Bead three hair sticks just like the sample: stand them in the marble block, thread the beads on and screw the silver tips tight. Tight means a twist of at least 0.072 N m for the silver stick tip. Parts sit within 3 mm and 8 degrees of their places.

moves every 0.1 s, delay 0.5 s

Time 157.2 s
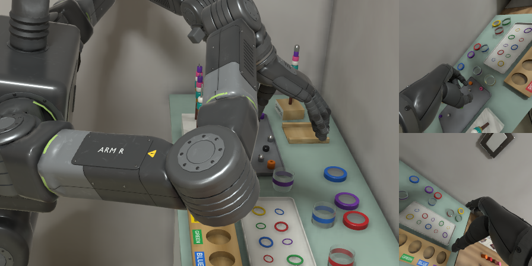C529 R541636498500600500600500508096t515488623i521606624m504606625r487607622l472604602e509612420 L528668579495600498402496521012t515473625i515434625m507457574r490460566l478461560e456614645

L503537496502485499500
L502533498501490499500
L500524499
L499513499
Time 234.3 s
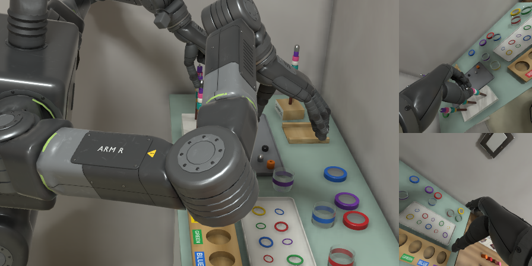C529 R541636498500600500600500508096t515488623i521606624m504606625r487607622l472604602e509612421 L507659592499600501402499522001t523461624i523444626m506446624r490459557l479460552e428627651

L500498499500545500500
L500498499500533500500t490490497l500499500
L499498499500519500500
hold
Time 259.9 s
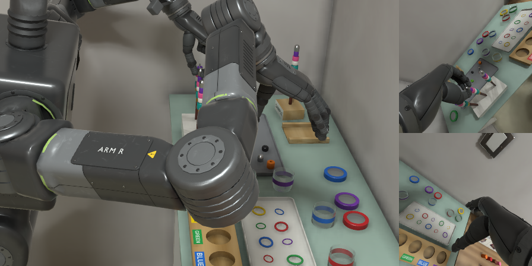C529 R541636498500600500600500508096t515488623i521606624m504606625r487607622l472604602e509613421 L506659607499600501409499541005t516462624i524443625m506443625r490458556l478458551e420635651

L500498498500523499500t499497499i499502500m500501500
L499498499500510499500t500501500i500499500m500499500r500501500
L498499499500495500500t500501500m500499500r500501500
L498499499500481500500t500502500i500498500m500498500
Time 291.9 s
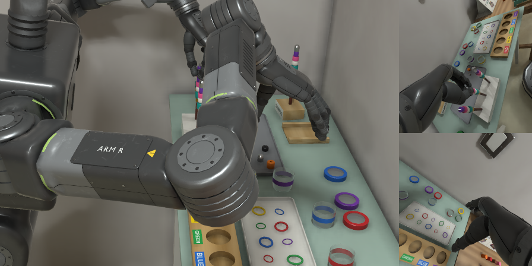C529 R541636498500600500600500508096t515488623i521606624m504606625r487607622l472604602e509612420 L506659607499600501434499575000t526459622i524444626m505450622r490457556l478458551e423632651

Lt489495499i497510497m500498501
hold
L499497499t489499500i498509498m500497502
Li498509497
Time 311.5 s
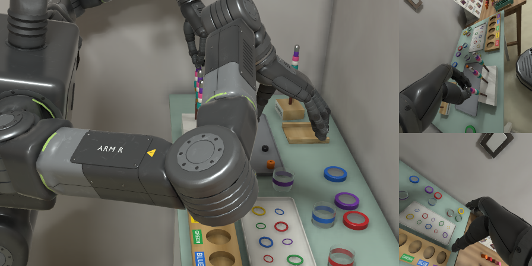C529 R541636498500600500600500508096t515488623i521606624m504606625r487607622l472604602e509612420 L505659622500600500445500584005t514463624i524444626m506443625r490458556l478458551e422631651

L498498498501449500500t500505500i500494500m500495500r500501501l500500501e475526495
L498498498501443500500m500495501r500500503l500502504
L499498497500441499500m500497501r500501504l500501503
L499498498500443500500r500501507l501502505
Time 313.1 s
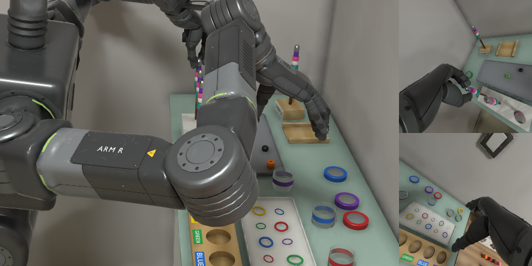C529 R541636498500600500600500508096t515488623i521606624m504606625r487607622l472604602e509612420 L505658621500600500451500413015t515468625i524439626m506438626r490460566l479461559e435623651

Lt502488496i499506498m500505498l501500497
Lr500500497
L499498498501501500500r500500497l501499498
L499498499500508500500i498506498l501499498
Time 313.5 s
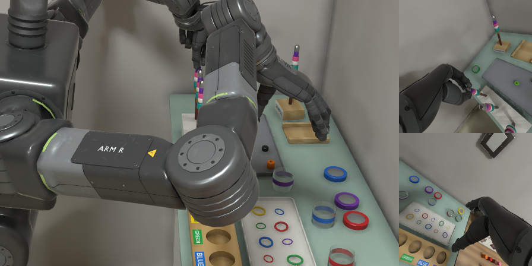C529 R541636498500600500600500508096t515488623i521606624m504606625r487607622l472604602e509612420 L505658621500600500474500403007t515465625i524444626m506443625r490460566l479461559e442618650

L499498499500519500500r500500497l500500498
L498499500500533500500r500500497l500500498
L498499499500544500500
L498499500500550500500r500499497l500499498
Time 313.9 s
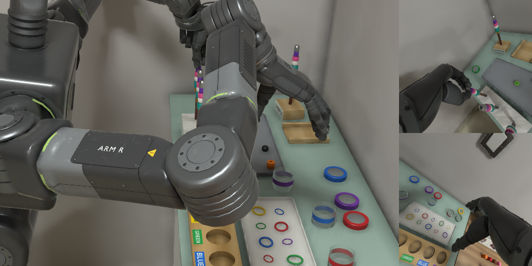C529 R541636498500600500600500508096t515488623i521606624m504606625r487607622l472604602e509612420 L505658621499600500474500404005t515463624i525444626m507443625r490460563l479461556e442617650

L498498500500553499500
L498498500500554499500e458536495
L499499500499554499500
L500499499499553499500r500499499l500499499
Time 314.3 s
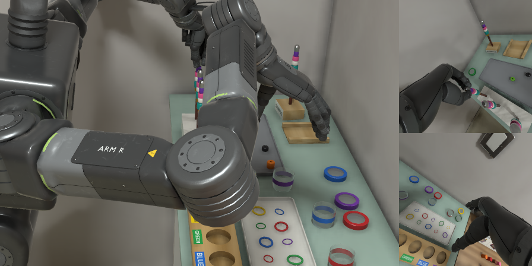C529 R541636498500600500600500508096t515488623i521606624m504606625r487607622l472604602e509612420 L505658621499600501445500416005t515464624i524444626m506443625r490460559l479460553e431625651

L500499500499553500500e492510498
L500498500500554500500
L500498500500553499500r500498499
L500498500500554499500
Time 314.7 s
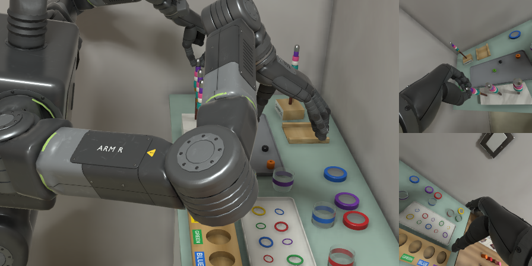C529 R541636498500600500600500508096t515488623i521606624m504606625r487607622l472604602e509612420 L505658621499600501407500464005t516464624i524444626m506443625r490459557l478459552e418635650

L500498500499553500500
L501498499499545500500
L501498499500535500500t501491498i499506498
L500499499500521499500t500496499i499502499m500502499
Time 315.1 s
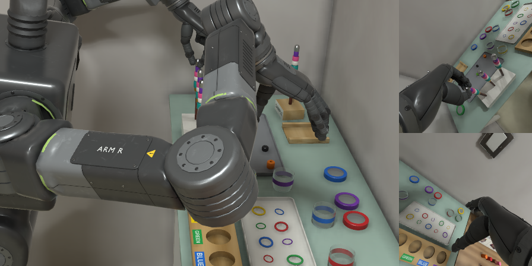C529 R541636498500600500600500508096t515488623i521606624m504606625r487607622l472604602e509612420 L505658621500600501410499543005t516464624i524444626m506443625r490458556l478458551e415638650

L499499499500510500500t500501500i500499500m500499500
L498499499500496500500
L498499499501483500500t500501500i500498500m500498500
L498499499501468500500t500502500i500498500m500497500
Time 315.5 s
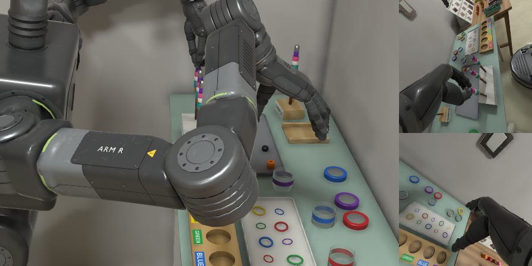C529 R541636498500600500600500508096t515488623i521606624m504606625r487607622l472604602e509612420 L505658621500600500455501589005t516464624i524444626m506443625r490457556l478458551e425630651

L499498499501457500500t500505500i500495500m500495500r500500501e473524496
L498498499500450500500i500494500r500501502l500501501
L499498498500449499500t500502500i500496500r500502506l501502505
L499499498500448500500t500501500m500499500r500501504l500502504e485513496
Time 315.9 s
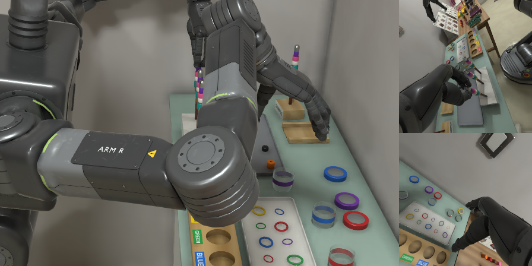C529 R541636498500600500600500508096t515488623i521606624m504606625r487607622l472604602e509612420 L505658622501600500462501593008t516465624i524442626m506442625r490457556l478458551e424630651

L499499498500447500500r500501507l500500504
L500498498500448500500r500501505l500501504
L500499498500447500500r500501503l501501504
L501498498500448500500r500500501
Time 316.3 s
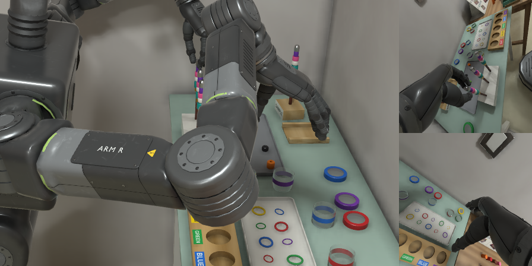C529 R541635498500600500600500508096t515488623i521606624m504606625r487607622l472604602e509612420 L505658622500600501418500557018t515470624i524437626m507437625r490458557l478459552e415638650

L500499498500448500500
L500499498500447500500
L501499498501448500500t500499500i500503500m500502500r500500501
L501499498501456501500t500496500i500507500m500505500
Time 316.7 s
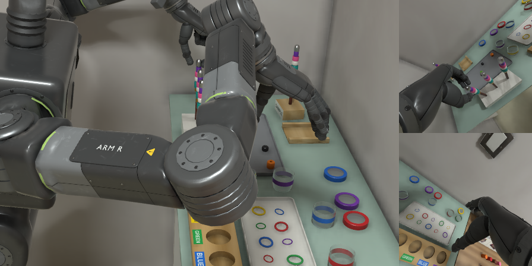C529 R541636498500600500600500508096t515488623i521606624m504606625r487607622l472604602e509612420 L505659621499600501401499490019t515470624i524436626m507436625r491459565l478461558e415637650

L500499499501466501500m500505500
L499498499500480501500t500496500i499507499m500506500
L499498499500491500500t499496500i499507499m500506500
Lt499500500i500506500m500506500
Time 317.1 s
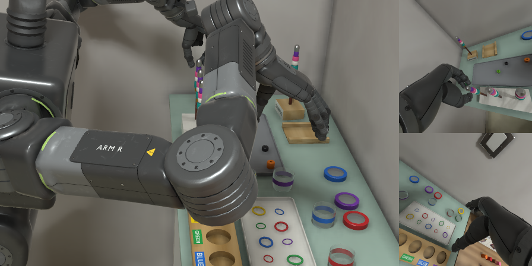C529 R541636498500600500600500508096t515488623i521606624m504606625r487607622l472604602e509612420 L505658621500600500431500428019t515470624i524436626m507436625r491459565l479461559e429625651

Lt500497499i500501499m500501499
Lt501491497i499502498m499502498r499500498l500499499
Lt502486496i499503498m499503497r499500497l501500497
Li499504498m500505497l501500497
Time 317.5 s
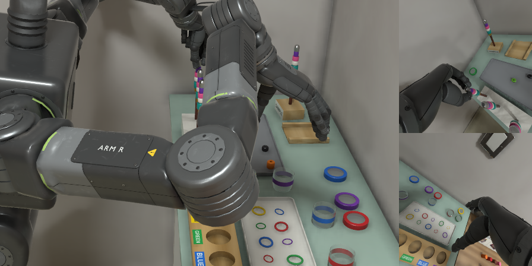C529 R541636498500600500600500508096t515488623i521606624m504606625r487607622l472604602e509612420 L505658621500600500464500407009t515467624i524443626m507442626r491459566l479461559e439620650

L499499499500502500500i498506498r500500497l501500497
L499499499500511500500t501490497m500506498r500500497
L499499499500523500500l500500498
L498498499500538500500m499505498r500500497l500500498
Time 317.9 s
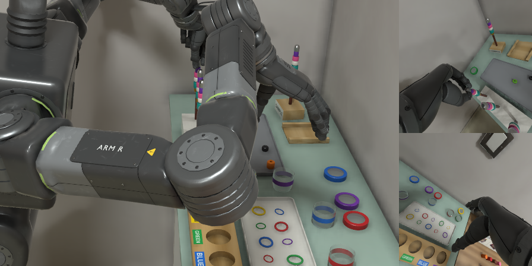C529 R541636498500600500600500508096t515488623i521606624m504606625r487607622l472604602e509612420 L505658621500600500466500406006t515466624i524445625m506444625r490459565l479461559e440620650

L498498500500549500500e451533502
L498499500500556500500r500499497l500499498e449539498
L498498500500558499500
L499498500500558499500e467531494
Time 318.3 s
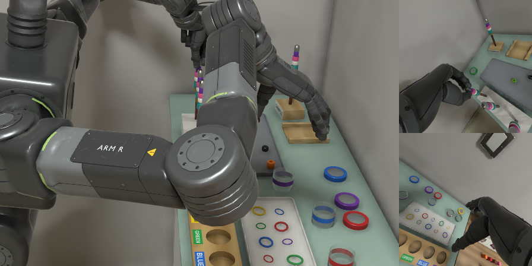C529 R541636498500600500600500508096t515488623i521606624m504606625r487607622l472604602e509612420 L505658621499600500457500410005t516465624i523445626m507444625r490460561l479461555e436622651

L499498500500558499500r500499498l500499499
L500498500499558499500
L500499500499557499500
L501498500499557499500t500490497r500498499l500499499
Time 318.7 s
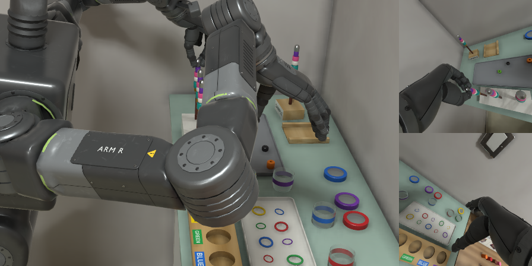C529 R541636498500600500600500508096t515488623i521606624m504606625r487607622l472604602e509612421 L505659621499600501411499455005t516465624i523445626m506445625r490459558l479460553e418635650

L501498500499557500500
L501498500500548500500
L501498499500535499500t500492497i499505498m500503498
L500498499500521499500t500497499i500502499m500501499
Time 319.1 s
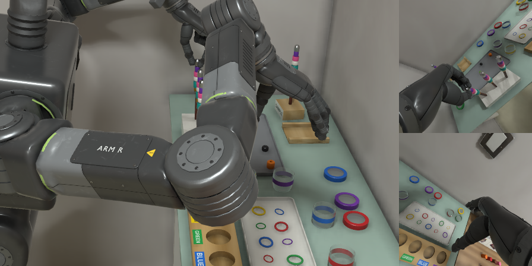C529 R541636498500600500600500508096t515488623i521606624m504606625r487607622l472604602e509612420 L505659621500600501405499531005t516465624i523445626m506445625r490458556l478459551e414639649

L499499499500508500500t500501500i500499500m500499500r500501500
L498499499500492500500t500501500i500499500m500499500
L498499499500477500500t500502500i500498500m500498500e486514498
L498499499501461500500t500502500i500497500m500498500
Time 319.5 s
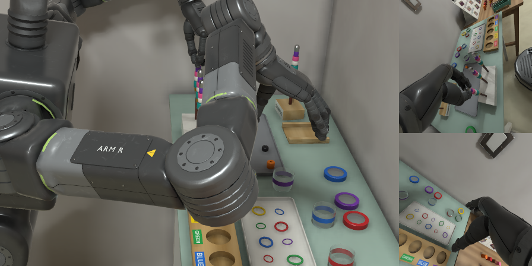C529 R541636498500600500600500508096t515488623i521606624m504606625r487607622l472604602e509612420 L505658622501600500447500585005t516465624i523445626m506445625r490457556l478458551e423631651

L498499498501449501500t500505500i500493500m500494500r500500502l500501501e475525495
L498498498500443500500t500503500r500501504l501502503
L499498497500441499500l501502506
L499499498500442500500r500502506l501502505
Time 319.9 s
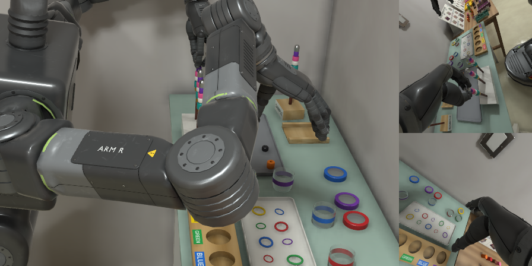C529 R541636498500600500600500508096t515488623i521606624m504606625r487607622l472604602e509612420 L505659622501600500451501587009t515467624i524443626m506443625r490457556l478458551e422632651

L500498498500441500500r500500504l500500502e508492503
L500498498500441500500r499500503l500500502
L501499498500441500500r500500502
L501499498500441500500r500500502l501501502
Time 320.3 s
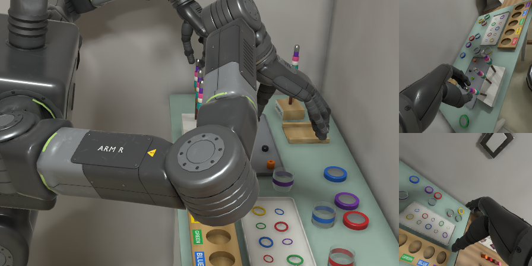C529 R541635498500600500600500508096t515488623i521606624m504606625r487607622l472604602e509612420 L505658622500600501407500537019t515470624i524437626m506437625r490458559l478460553e413639649

L501499498501443500500t500498500i500504500m500503500r500501502l501500502
L500498498501452501500t500496500i500506500m500505500
L500499499501464501500t500496500i500506500l500500501e537472494
L499499499501480501500t500496500i500506500m500505500
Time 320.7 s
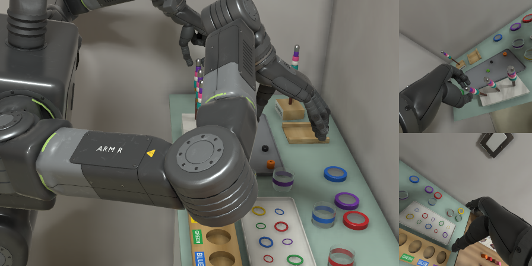C529 R541636498500600500600500508096t515488623i521606624m504606625r487607622l472604602e509612420 L505658621500600500408500460019t515471624i524436626m506437625r490459563l478461557e420633651

Lt500496500i500506500m500505500
L498499499500498501500t499498500i500507500m500505500
L499499499t500497499i499502499m500501499
Lt500492498i499503498m500502498r500499498l500500498
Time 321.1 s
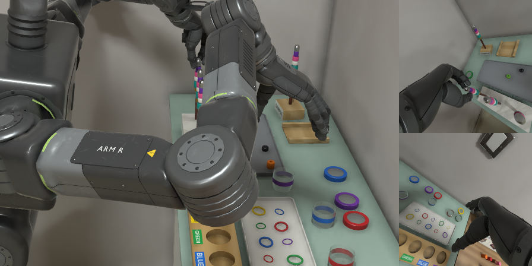C529 R541636497500600500600500508096t515488623i521606624m504606625r487607622l472604602e509612420 L505658621500600500451500413015t515469624i524439626m506439625r490460566l479461559e435623651

L499499499500506500500t501487496i498504497m500504497r500500497l501500497
L499499499500516500500t501489496i500501498m500504498r500500497
L499499499500531500500t501492498m500503499r500500497l501499497
L498499499500544500500t501494498i499503498r500500497
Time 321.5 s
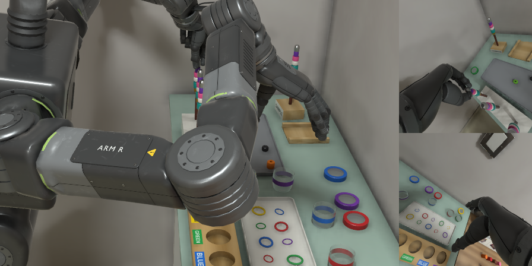C529 R541636498500600500600500508096t515488623i521606624m504606625r487607622l472604602e509612420 L505658621500600501468500405007t515467625i524446627m506444626r490460566l479461560e440618650

L498498500500554500500t500494498i499505498m500504498r500500497l500500498
L498498501500557499500t499492497r500500497l500500498e451541496
L499498501500557499500t499491497i499505498m500505498l500499498
L499498500499558499500t499490497r500499498l500499498
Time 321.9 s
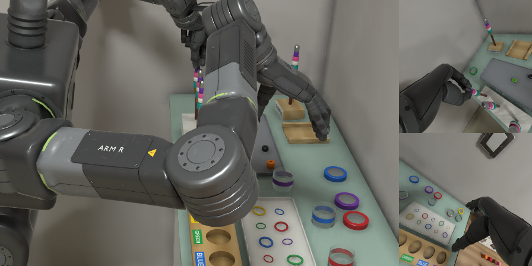C529 R541636498500600500600500508096t515488623i521606624m504606625r487607622l472604602e509612420 L505659621499600501459500409005t515465624i524446626m506443625r490460563l479461557e437620650

L500498500499559499500r500499498l500499498e485515496
L500498500499559499500
L500498500499558499500r500499499l500499499
L500498500499557499500
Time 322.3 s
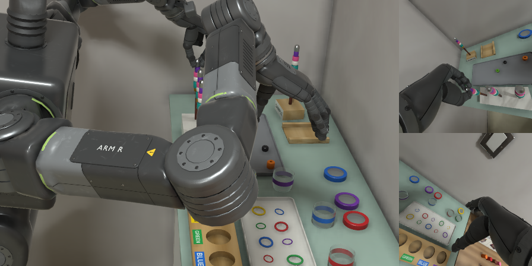C529 R541636498500600500600500508096t515488623i521606624m504606625r487607622l472604602e509612420 L505659621499600501408499461005t517465624i524446625m506443625r490460559l479460554e417636650

L501498499499551499500
L501498499500542499500t498491497m500506497r499499499
L500498499500528500500t499495499i499502500m500503499r500499500
L499499499500515500500t501500500i500500501m499500500r500501500
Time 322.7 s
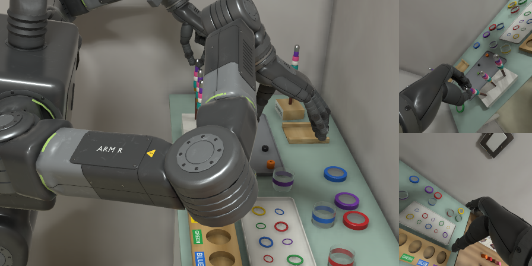C529 R541636497500600500600500508096t515488623i521606624m504606625r487607622l472604602e509612420 L505659621500600501408499538005t517464624i524446625m506443625r490459557l478459551e415638650

L499499499500499500500t500501500i500499500m500499500r500501500
L499499499501484500500t500501500i500499499m500498500
L498499499501468500500t499502500i500497500m500498500e482519496
L498499499500454500500t500503500i500497500m500497500
